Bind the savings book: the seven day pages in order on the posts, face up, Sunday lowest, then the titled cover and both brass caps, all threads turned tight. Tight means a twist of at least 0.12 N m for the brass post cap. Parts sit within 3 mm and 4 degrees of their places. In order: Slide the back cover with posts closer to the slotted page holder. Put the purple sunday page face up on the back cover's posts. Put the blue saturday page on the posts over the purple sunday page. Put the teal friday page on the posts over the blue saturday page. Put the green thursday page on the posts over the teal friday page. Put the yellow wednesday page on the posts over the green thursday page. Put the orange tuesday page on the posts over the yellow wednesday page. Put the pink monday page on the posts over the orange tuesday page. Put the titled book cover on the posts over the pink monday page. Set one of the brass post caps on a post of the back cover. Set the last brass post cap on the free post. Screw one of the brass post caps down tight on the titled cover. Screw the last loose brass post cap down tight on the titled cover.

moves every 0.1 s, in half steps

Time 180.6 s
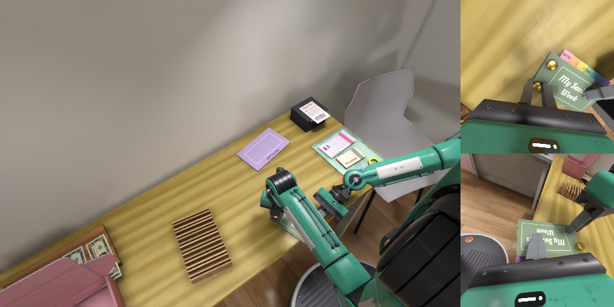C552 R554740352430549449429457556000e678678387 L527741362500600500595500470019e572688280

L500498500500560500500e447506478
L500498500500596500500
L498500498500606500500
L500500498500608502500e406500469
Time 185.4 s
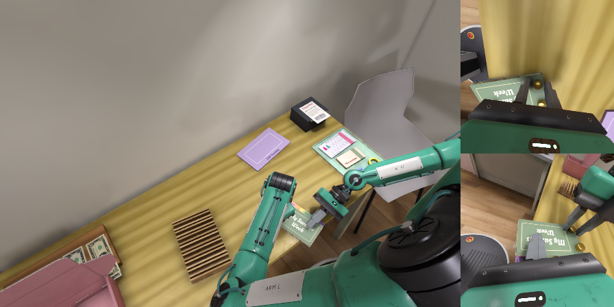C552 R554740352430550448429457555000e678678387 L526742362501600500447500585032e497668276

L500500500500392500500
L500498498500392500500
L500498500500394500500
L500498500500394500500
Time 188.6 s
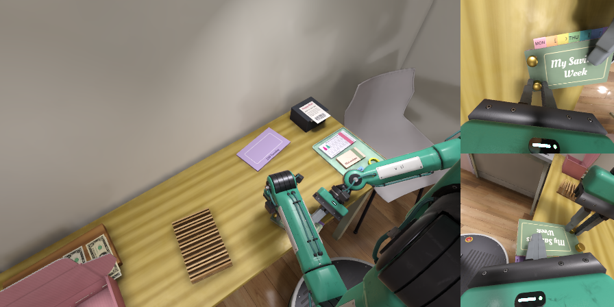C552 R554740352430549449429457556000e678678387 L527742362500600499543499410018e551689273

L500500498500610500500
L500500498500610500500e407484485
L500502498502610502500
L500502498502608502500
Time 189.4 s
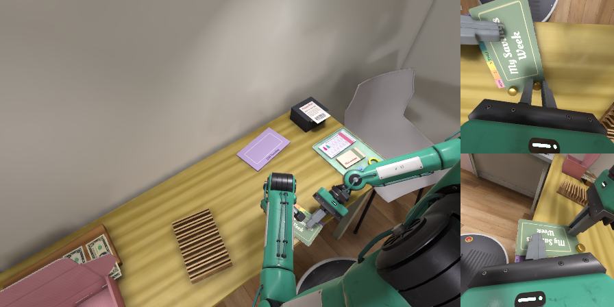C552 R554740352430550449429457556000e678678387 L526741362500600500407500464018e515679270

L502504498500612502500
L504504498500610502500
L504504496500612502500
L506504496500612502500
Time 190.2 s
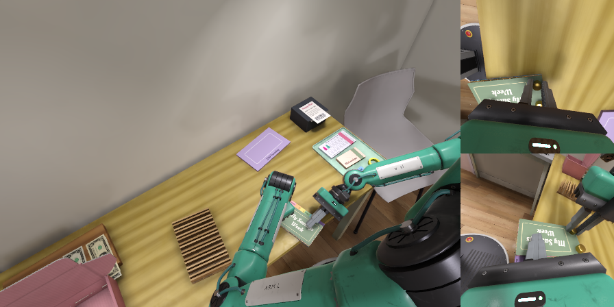C552 R554740352430549448429457556000e678678387 L526741362500600501448499585018e495667277

L507504492498540500500
L509504493500540500500
L509504493498538500500
L509504493498540500500
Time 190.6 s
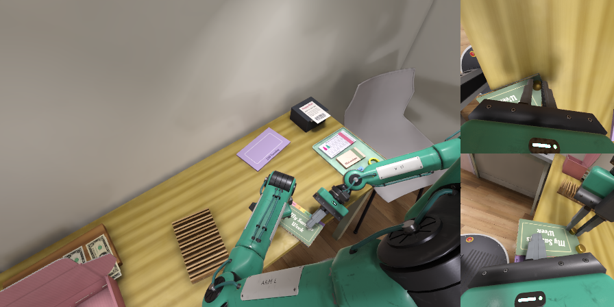C552 R554740352430549448429457555000e678678387 L526741363499600501473499596018e492664279

L507504492498540498500
L507504492498538498500
L507504492498540500500
L507504492498540500500
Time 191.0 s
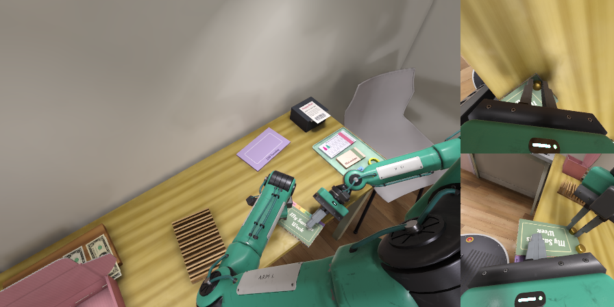C552 R554740351430549448429457555000e678678387 L526741363500600501501499600018e490662280

L507504492498538500500
L507504490498540500500
L507504490498540500500
L507506490498540500500
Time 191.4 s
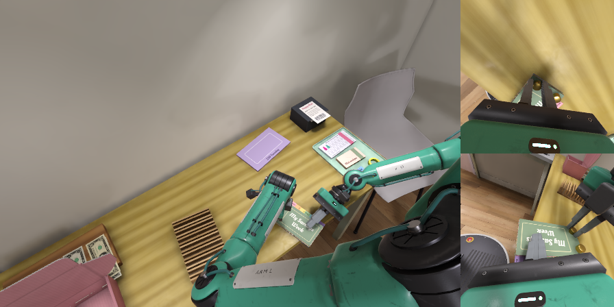C552 R554740351430549448429457555000e678678387 L526741363500600501524499597018e487659282

L507506492498540500500
L505506492498540498500
L505506492498540498500
L503506492500540500500
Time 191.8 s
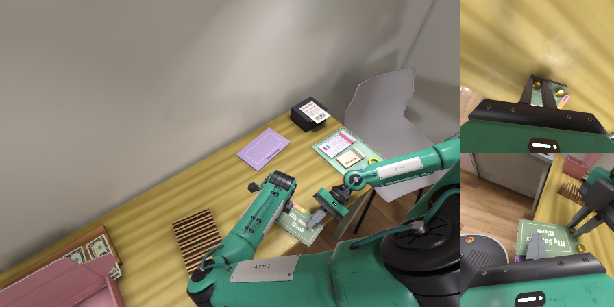C552 R554740351430549448429457555000e678678387 L526741363500600500550499586019e485657285

L503506492500538500500
L500506494498538500500
L500506494498538500500
L500506496500538500500
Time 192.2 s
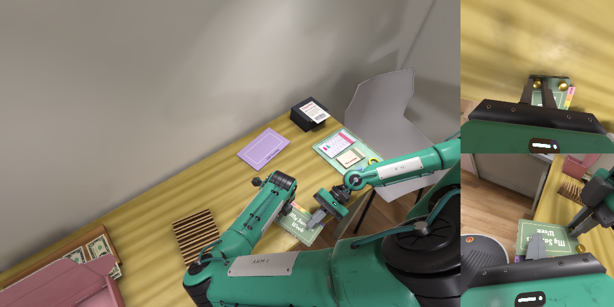C552 R554740351430549448429457555000e678678387 L526741362500600500575500567018e483654287

L500504496500550500500
L500504496500578502500
L500506496500584500500
L500504496498550500500
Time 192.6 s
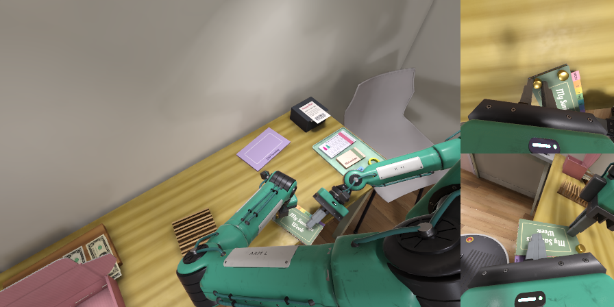C552 R554740351430549448429457555000e678678387 L526741362500600500597500524018e481650290

hold
L502504498500506500500
hold
hold
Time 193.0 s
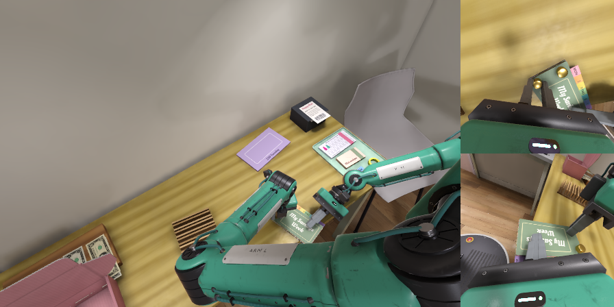C552 R554740351430549448429457555000e678678387 L526741362500600500599500517018e480649291

hold
hold
hold
L500498500500500500500
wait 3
L502500498500500500516
hold
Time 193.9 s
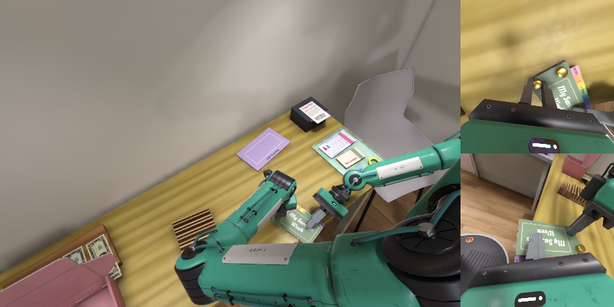C552 R554740351430549448429457555000e678678387 L526741362500600500599500517026e480649291

hold
hold
L502496500
L502492500
L504486502
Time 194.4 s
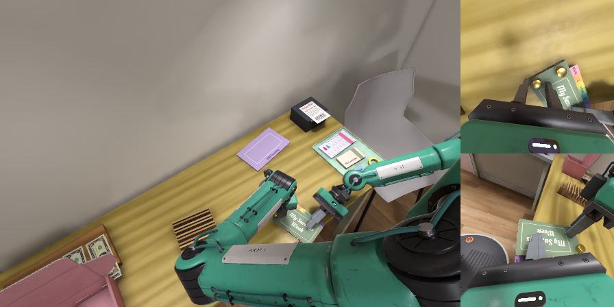C552 R554740351430549448429457555000e678678387 L526741362500600500599500517034e480649291

L511482513
L520482524
L528488534
L531494540
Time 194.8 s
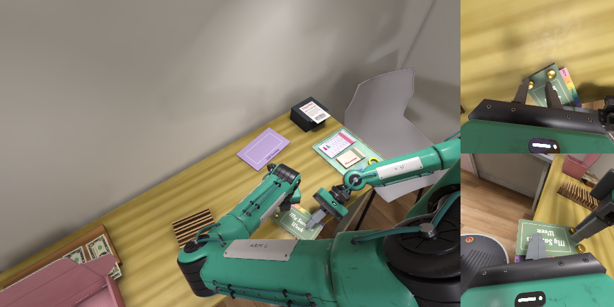C552 R554740351430549448429457555000e678678387 L529738366500600500599500517034e482650296

L526500534
L518500523500492500500
L509500513500454500500
L504498504500416500500
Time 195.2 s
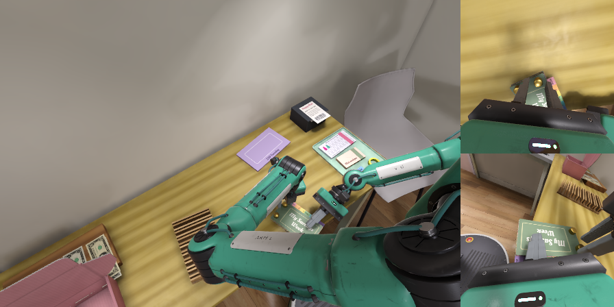C552 R554740351430549448429457556000e678678387 L534738373500600500597500524034e486652300

L502498498500402500500
L502498498502400500500
L500500500502400500500
L500500500500398500500
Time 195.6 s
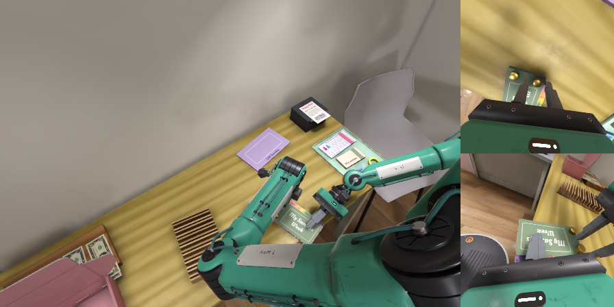C552 R554740351430549448429457556000e678678387 L534738373501600500547499589034e491660294

L500498500500398500500
L500498500500398500500
L500498500500400500500
L502500500500400500500
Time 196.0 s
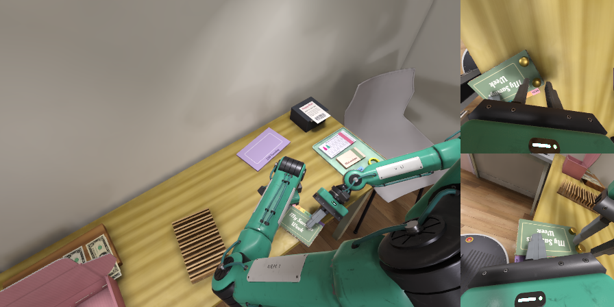C552 R554740351430549448429457556000e678678387 L534738373500600500470500596034e498667289

L502500500500398500500
L500498498500398500500
L500498500500398500500
L500498500500400500500
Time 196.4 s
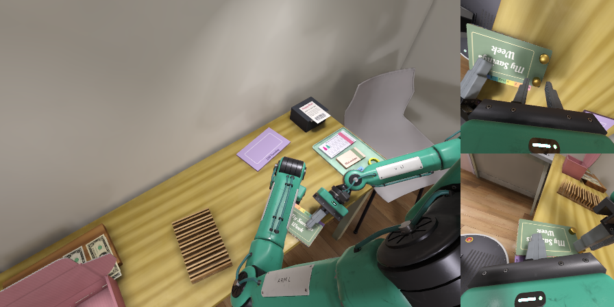C552 R554740351430549448429457556000e678678387 L534738373500600500412500547034e508675284

L502498500500400500500
L500498500500398500500
L500500500500400500500
L500500498500398500500
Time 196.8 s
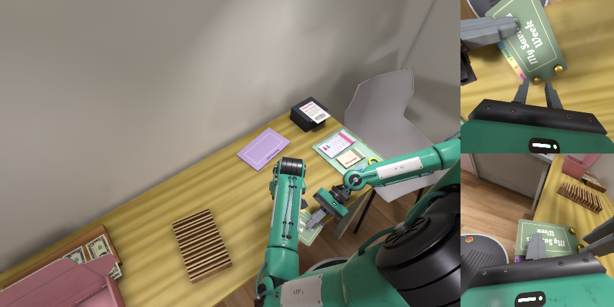C552 R554740352430549448429457556000e678678387 L534738373500600500402500482034e521681281

L500498498500398500500e563522495
L500498500500400500500
L500498500502398500500
L500498498502398500500
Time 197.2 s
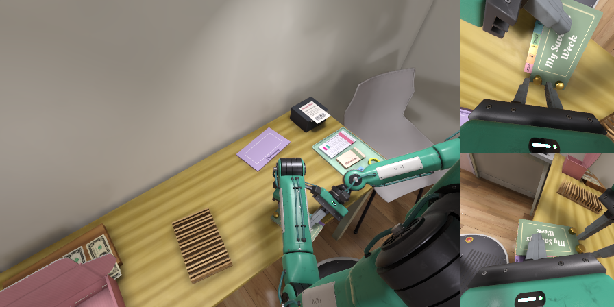C552 R554740352430549448429457556000e678678387 L534738373500600500452500412034e536686280

L500498500500400500500
L500498500500400500500e573508513
L500498500500398500500
L498498500500400500500
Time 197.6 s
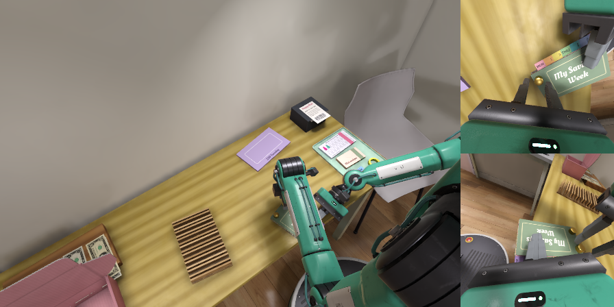C552 R554740352430549448429457556000e678678387 L534738373501600500527500404034e554688282

L500500498500400500500
L500498498500408502500e569494521
L500498498500446502500
hold
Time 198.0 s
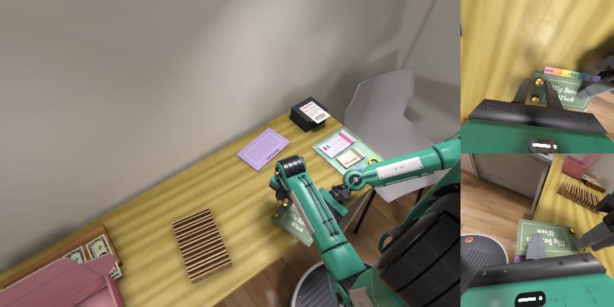C552 R554740352430549448429457556000e678678387 L534738373500600500578500437034e568687286

hold
hold
hold
hold
hold
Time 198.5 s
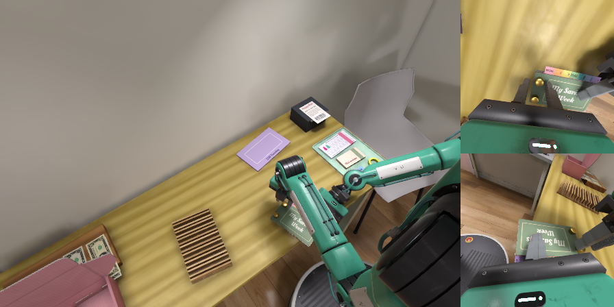C552 R554740352430549448429457556000e678678387 L534738373500600500578500438034e568687286

L504512498
L506524496
L506518494
hold
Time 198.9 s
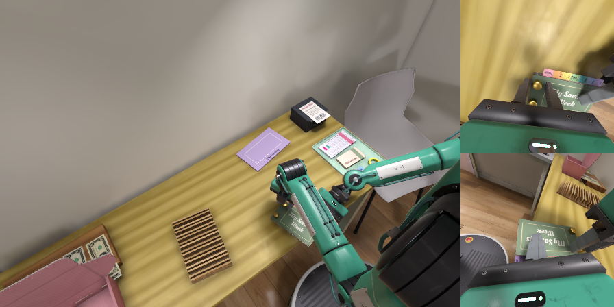C552 R554740352430549448429457556000e678678387 L535741372500600499578500438034e568687285

hold
L500498500500500500466
hold
hold
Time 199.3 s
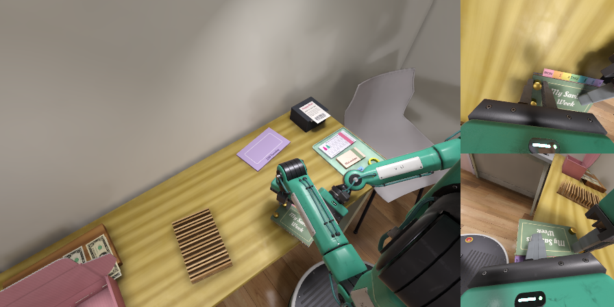C552 R554740352430549448429457556000e678678387 L535741372500600499578500438019e568687285

hold
L500498498500508500500
L500498498500546500500
L500500498500586500500
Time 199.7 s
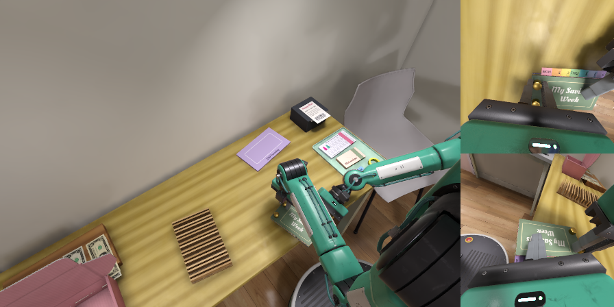C552 R554740352430549448429457556000e678678387 L535741372500600499561500421018e565688284

L500500498500602500500e413504478
L500500498500606500500
L500500496500608500500
L500500496500608502500
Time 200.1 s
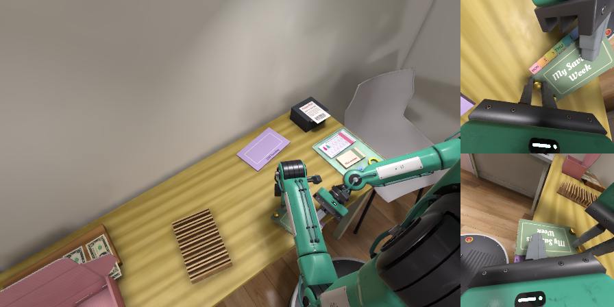C552 R554740352430549448429457556000e678678387 L535741372500600500495500400018e547688280

L500500496500608502500
L500502496500606500500
L502502496500608500500e415478504
L502502496500606502500
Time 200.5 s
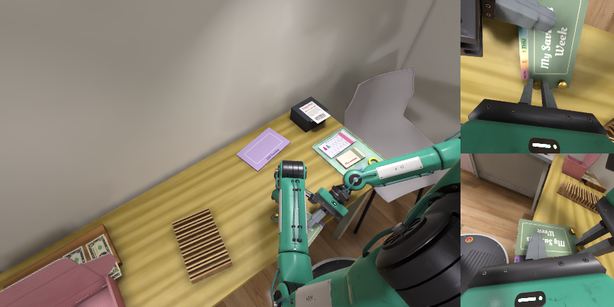C552 R554740352430549448429457556000e678678387 L535741372500600500417500444018e529684280

L502502496500606502500
L502502494500606502500
L502502494500608502500
L502504494498608502500
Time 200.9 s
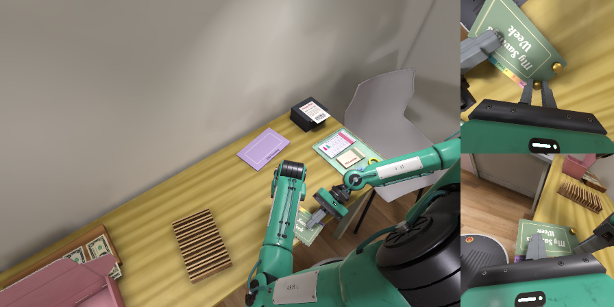C552 R554740352430549448429457556000e678678387 L535741373500600501403500522018e514678282

L502504494498608502500
L502504494500608502500
L502504494500608502500
L502504494500608502500
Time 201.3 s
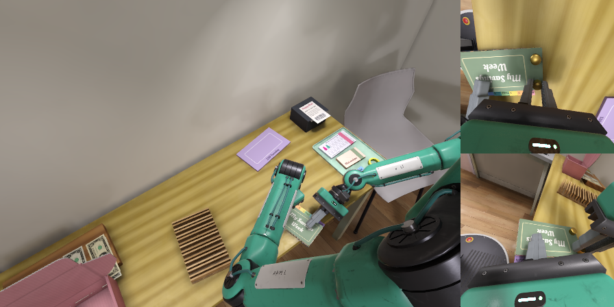C552 R554740352430549448429457556000e678678387 L535741373501600501450500586018e502671287

L505504492500606502500
L505504492500608502500
L505504492500608502500
L505506492500608502500
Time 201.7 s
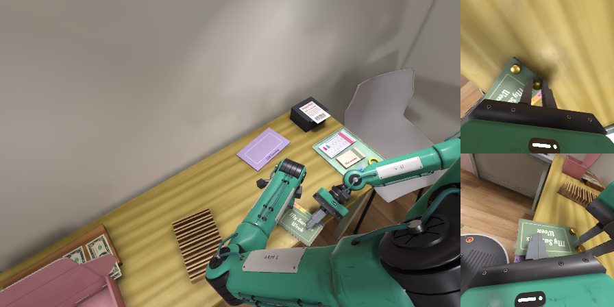C552 R554740352430549448429457555000e678678387 L535741373500600500529499596018e494663293

L505506492500608502500
L505506490500608502500
L503506490498606500500
L503506490498608500500
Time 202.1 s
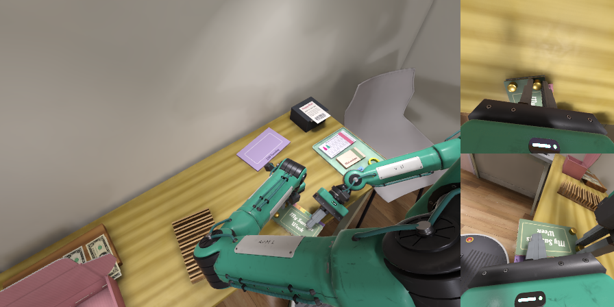C552 R554740351430549448429457555000e678678387 L535741373500600501584499554018e488655299

L503506490498608500500
L503506490498600502500
L503506490498564502500
hold
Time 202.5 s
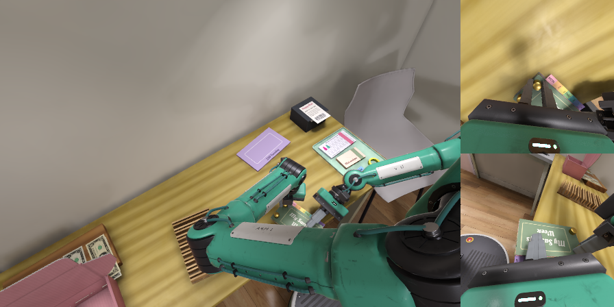C552 R554740351430549448429457555000e678678387 L535741373500600501599500487018e484648305

hold
hold
L500498498500500500500
hold
hold
